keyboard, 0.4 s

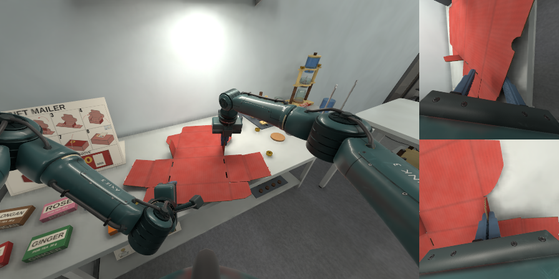R 62 405 520, -3 99 16, 100 3 4, 2. L -116 436 287, -4 64 77, 4 77 -64, 60. Base. Camera 476, 0 60 80, 100 0 0

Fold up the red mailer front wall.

R> f10 s1 i1 z18 L> x1
